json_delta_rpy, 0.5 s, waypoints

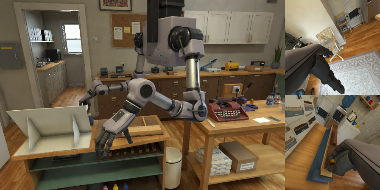R 432 -435 969, 1 1 -100, 84 -54 0, 17, tips 14 29 124, 21 59 125, 5 63 125, -12 43 55, -28 40 51. L 488 350 1125, 0 0 -100, -100 0 0, 96, tips 15 12 123, 26 -105 124, 5 -106 125, -16 -106 122, -40 -102 103. Base. Camera 666 854 1478, -48 -83 -30, -86 50 -1

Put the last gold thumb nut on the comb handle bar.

{"right": {"position": {"x": 0.7, "y": -2.7, "z": 0.0}, "rotation": {"roll": -1.0, "pitch": 0.3, "yaw": -25.9}, "grip": 0.02, "thumb": {"thumb_x": 3.8, "thumb_y": 25.7, "thumb_z": -9.1}, "index": {"index_x": -0.5, "index_y": -8.5, "index_z": -3.0}, "middle": {"middle_x": 0.0, "middle_y": -13.0, "middle_z": -6.1}, "ring": {"ring_x": 0.2, "ring_y": -0.8, "ring_z": 0.8}, "little": {"little_x": 0.4, "little_y": -0.8, "little_z": 0.7}}, "left": {"position": {"x": 0.1, "y": -0.3, "z": -0.4}, "thumb": {"thumb_x": 0.0, "thumb_y": -0.1, "thumb_z": 0.0}}, "base": {"forward": -0.3, "left": 0.3, "turn_left": 0.0}}
